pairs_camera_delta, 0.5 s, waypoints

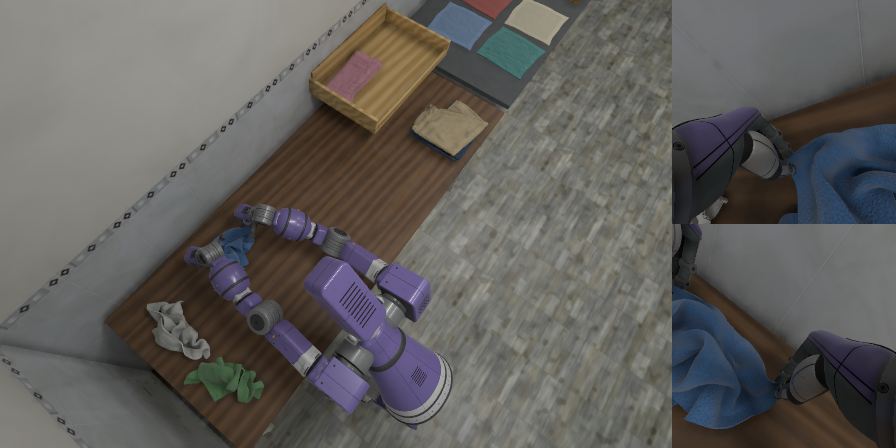R -373 -4 1661, -8 37 92, -84 -53 14, 0, tips 15 38 125, 20 54 126, 4 52 126, -12 47 122. L -527 144 1593, 1 41 91, 96 26 -13, 1, tips 16 -37 126, 23 -52 126, 5 -53 126, -13 -47 121. Base. Camera 1583, 2 -41 -91

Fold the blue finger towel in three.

R: position x=+6 y=-6 z=-17 rotation rx=+1.3 ry=-2.1 rz=-0.7 thumb thumb_x=+4 thumb_y=+34 thumb_z=-17 index index_x=+0 index_y=-21 index_z=-9 middle middle_x=+1 middle_y=-10 middle_z=-5 ring ring_x=+0 ring_y=+0 ring_z=+0 | L: position x=+8 y=+13 z=-24 rotation rx=+1.5 ry=-0.8 rz=+9.3 grip=-1 thumb thumb_x=+3 thumb_y=-36 thumb_z=-17 index index_x=-3 index_y=+17 index_z=-8 middle middle_x=-1 middle_y=+10 middle_z=-5 ring ring_x=+0 ring_y=+0 ring_z=+0 | base forward=+0 left=+0 turn_left=+0.0
